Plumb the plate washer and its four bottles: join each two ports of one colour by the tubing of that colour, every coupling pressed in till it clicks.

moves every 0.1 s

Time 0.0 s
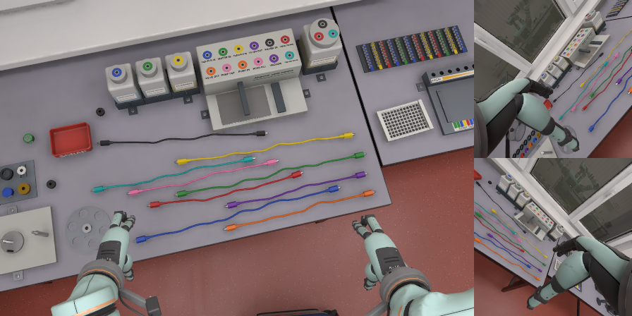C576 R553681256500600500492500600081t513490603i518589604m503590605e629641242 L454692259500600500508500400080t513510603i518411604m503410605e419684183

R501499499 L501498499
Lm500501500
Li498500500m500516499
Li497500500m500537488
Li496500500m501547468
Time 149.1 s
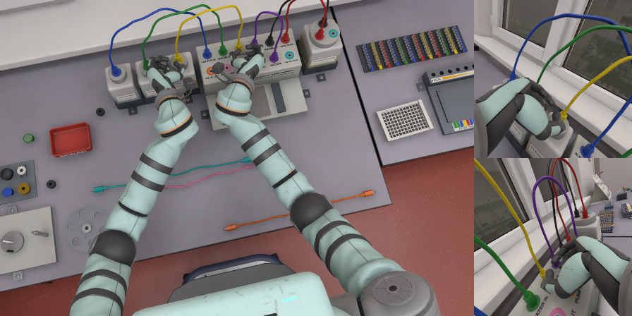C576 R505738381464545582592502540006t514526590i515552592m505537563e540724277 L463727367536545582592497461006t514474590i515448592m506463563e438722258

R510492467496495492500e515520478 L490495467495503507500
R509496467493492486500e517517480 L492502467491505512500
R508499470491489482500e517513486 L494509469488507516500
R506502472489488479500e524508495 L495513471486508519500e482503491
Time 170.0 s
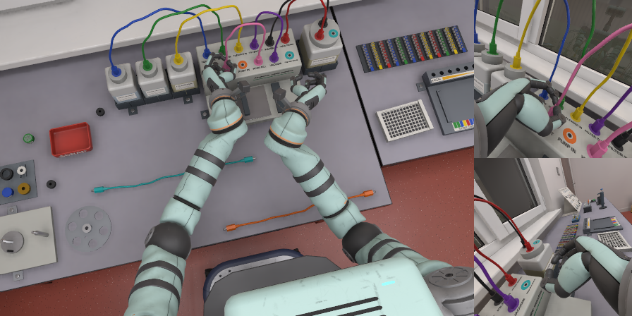C576 R541733363479544587598503522005t515527590i515552592m506536562e570736264 L495742375545543578587497451000t519468590i523454592m506462552e466722262

L498514499
hold
L498508500
L498501501e496499502
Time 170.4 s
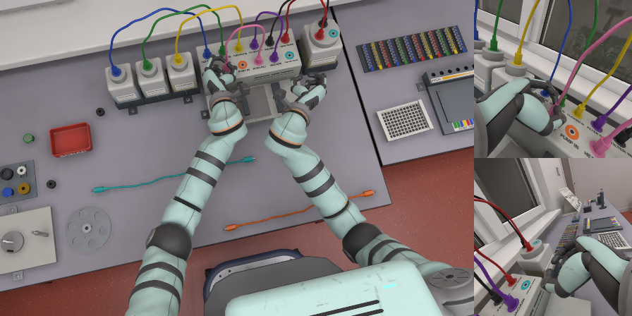C576 R541733362479544587598503522005t515527590i515552592m506536562e570736264 L496743375546543578587497451000t520467589i523454592m506462552e466722262

L498495500
L499495500
hold
L499497499
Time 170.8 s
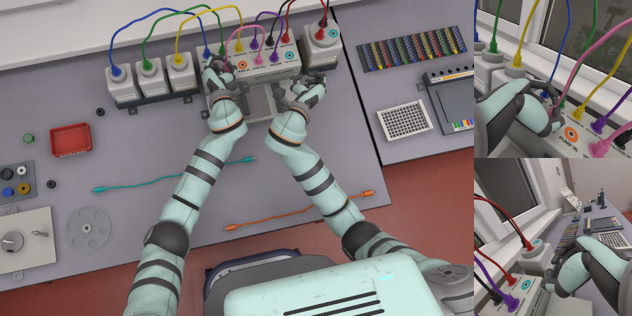C576 R541733363479544587598503522005t515527590i515552592m506536562e570736264 L495742375545544578587496451000t517468590i522455592m506462552e465722262

hold
L499498499i495507496
Lt499493497i495504497m500501502
L499498499t499500499i496499499m500502506
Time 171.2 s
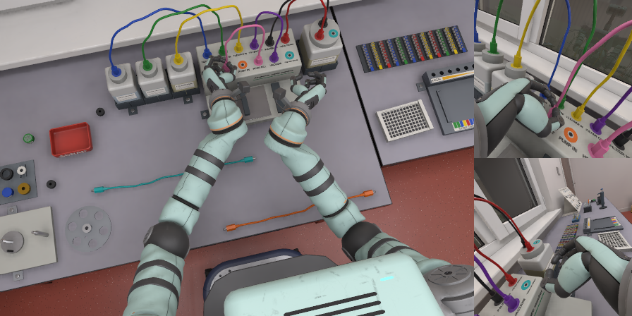C576 R541733363479544587598503522005t515527590i515552592m506536562e570736264 L495742375545544578587497451000t516468590i518454592m506462552e465722262

Lt499504500i499495500m500500507
Lt499505500i499494500m499499506
Lt499504500i498494500m500500505
Lt499503500i499497500
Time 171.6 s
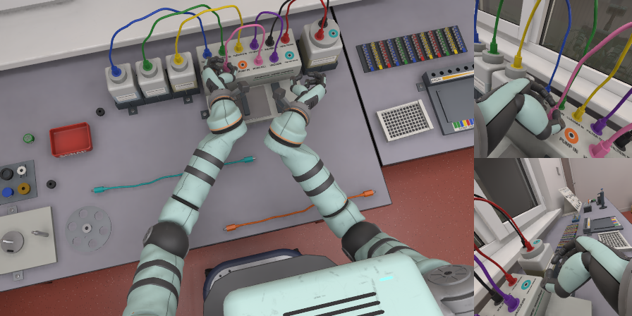C576 R541733363479544587598503522005t515527590i515552592m506536562e570736264 L495742375545544578587497451004t515472590i516448592m505463561e465722262

Lt499503500i499500500
hold
L500498498
L499496496t500499501
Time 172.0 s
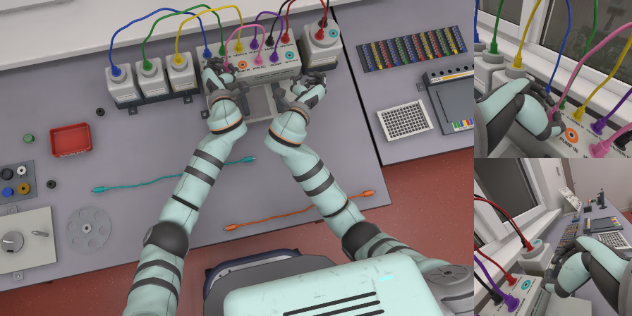C576 R541733363479544587598503522005t515527590i515552592m506536562e570736264 L495742375545544578587497451006t515475590i515448592m506464562e465722262

L495494491
L492492485t500498500
R502500495499499498500 L489489476499501502500
R505501491497497495500 L488488468497502504500
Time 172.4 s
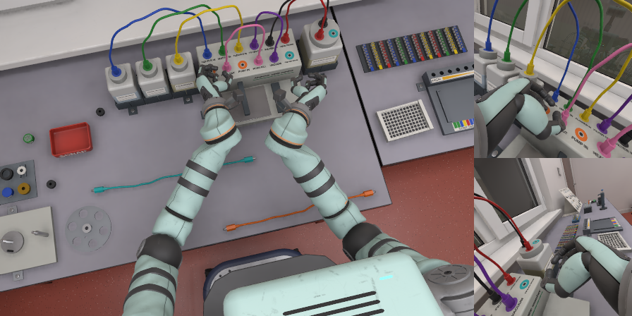C576 R542734362479546587597501523005t515527590i515552592m506536562e570736263 L491738366545546576587498450005t515473591i515448592m506464562e461727256

R509503483494493490500 L493490462494504509500e482512478
R514506476491489485500 L499494458491506514500e475505485
R517506472488486481500 L503498458488507517500e473499493
R517504471487485479500 L505501460486508519500e482499497
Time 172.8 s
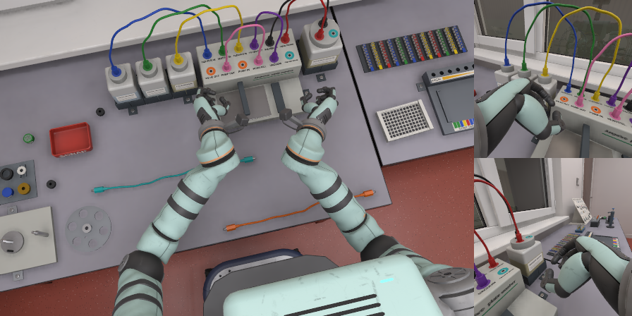C576 R548737351478563575590483541005t515527590i515552592m506536562e581739257 L491737348539566564581508443005t515473590i515448592m506464562e452730248

R516502472487485478500e534502491 L506501463485509520500e494502496
R516502472486485478500e533499495 L506501464485509520500e503504495
R516502473486485478500e530498494 L507501464485508520500e508504495
R515502473486485478500e526497493 L507502465485508520500e506502498
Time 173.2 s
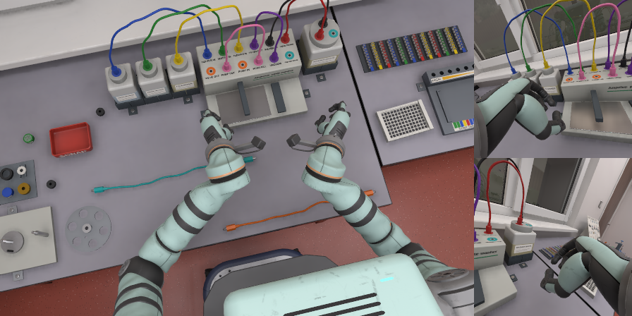C576 R555739338488582556568466565005t515527590i515552592m506536562e595740253 L493739332523587543570516430005t515473590i515448592m506464562e451732245

R515503473486485478500e525496493 L506503465485508520500e505501501
R515504473487485478500 L505505465485508521500e510504497
R515506473487485478500 L506507464485508521500e517507492
R515508472486485478500 L507508463485508520500
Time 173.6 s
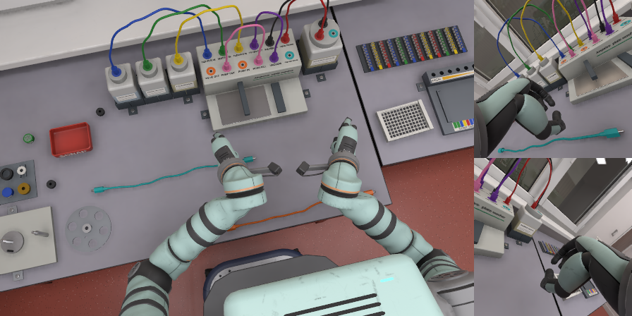C576 R563742326507592538538462584005t515527590i515552592m506536562e607737249 L495742316499598521555518419005t515473590i515448592m506464562e455734243

R516511471486485478500 L507511462485508520500
R517513470486485478500 L507513461486508520500
R517514471486485478500e524490492 L506515461486508520500
R515516471486485479500e523489494 L506516461485508520500
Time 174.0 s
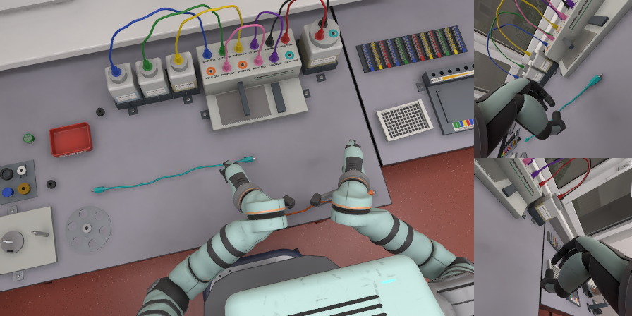C576 R571749313532592523505474596005t515527590i515552592m506536562e618734245 L497749298471596502539513409005t515473590i515448592m506464562e464738235

R515517471487486479500e521489493 L506517462485508519500
R516517471487487480500e520489493 L506518463486508518500
R515518471488488482500 L506519464488507516500e516506470
R513517474491490485500 L505518466490505514500e515505468
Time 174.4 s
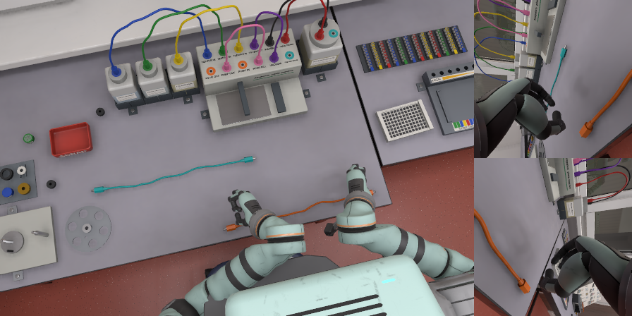C576 R578756302552584517483491598005t515527590i515552592m506536562e627728242 L499756284449585490527505404005t515473590i515448592m506464562e471741223

R510513480493493490500 L504514473493503510500e509503477
R507509487496496494500 L502509483496502505500e504501487
R503504493498498497500 L500504492498501502500
hold
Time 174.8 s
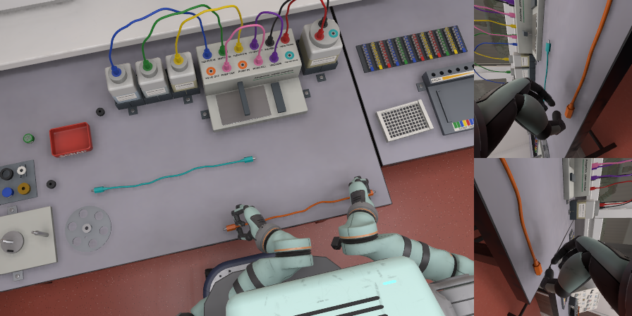C576 R582760296560579516475500597005t515527590i515552592m506536562e631725240 L500760276440579486523500403005t515473590i515448592m506464562e474742216

hold
hold
hold
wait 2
R498499499
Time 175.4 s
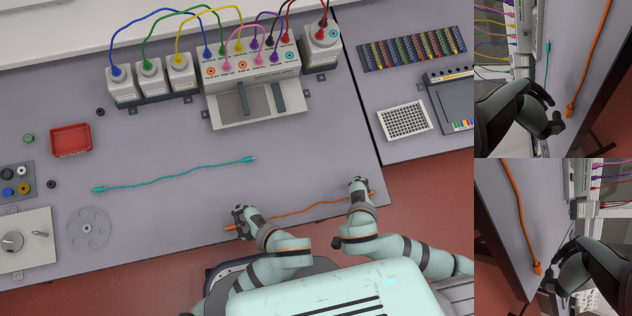C576 R582760296559579516475500597005t515527590i515552592m506536562e631726240 L500760276440579485524500403005t515473590i515448592m506464562e474742216

hold
R499498499
hold
R500499499 L500500499
R500504500 L500505499
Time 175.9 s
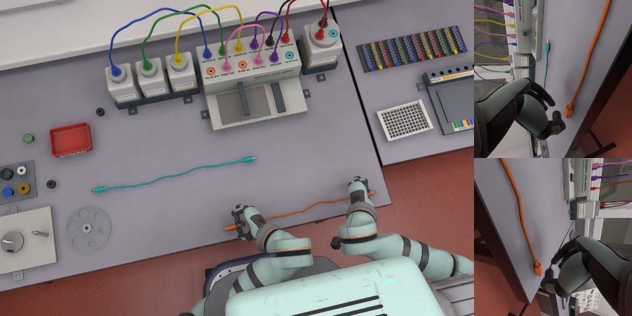C576 R582761296559579516475500597005t515527590i515552592m506536562e631726240 L500761276440579485524500403005t515473590i515448592m506464562e474742216

R499510500 L500510499e499501498
R499514500500501499500 L500514499e498501498
R499515500 L500516499
R499511499 L500512499
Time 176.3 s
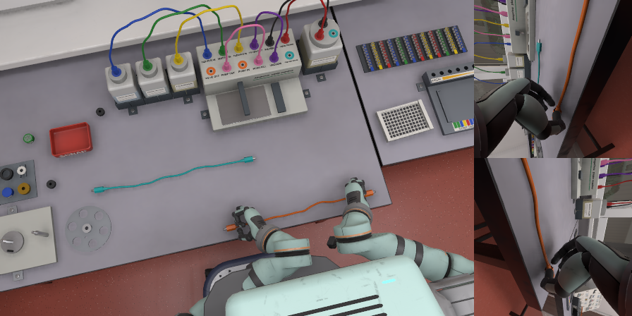C576 R581768296560578515476500597005t515527590i515552592m506536562e630727241 L500768276440579485524500403005t515473590i515448592m506464562e473742216

R500505499 L499507499
R500501499 L499503499
hold
hold
R499500499t500504500i500495500 Lt500497500i500505500
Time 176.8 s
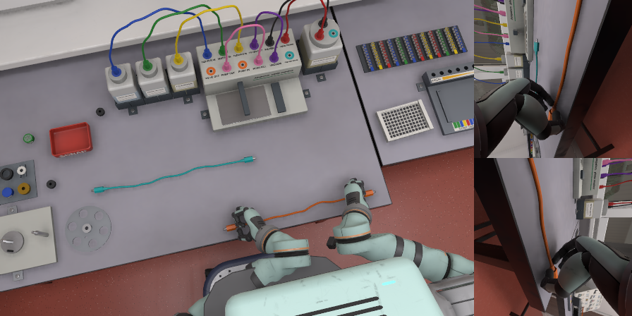C576 R581768296560578515476500597005t514527590i515552592m506536562e630726241 L500769276440579486524500403004t514473590i515448591m506464562e472742216

L500501499
Lt500497500
Rt500503500i500495500 L500500498t500497500i500505500
R500499499
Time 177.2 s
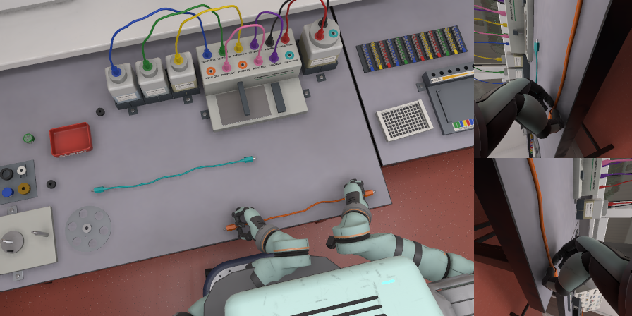C576 R581768296560578515476500597000t514531590i515548591m506536562e630727241 L500769276440579486524500403000t514470590i515452591m506464562e472742216

Rt500498500i500499500 L499499498t500499500i500500501
R500497498t501503498i501496498m500500499 L499498499t501498499i501503499m500500499
R500495499t501507496i501493496m500500497 L499496499t501494496i501507496m500500498
R499491501t501508496i501492496 L500491501t501492496i501508496m500500497
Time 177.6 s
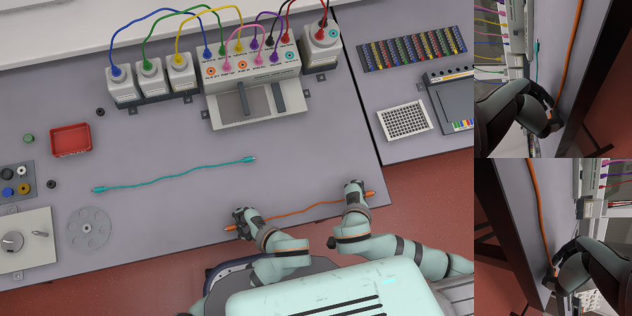C576 R581768296560579515476500597000t515530590i516547591m506536561e630727241 L500768276440579485524500403000t514469590i516453591m506464561e472742216

R498486504t501505498i501495498m500500497 L500486504t501495498i501505498
R496481508t501504498i501496498m500500497 L499481509t501496498i501504498m500500497e503498511
R494478512 L499478513e501497517
R494481511m500500497 L499481512m500500497e502497515
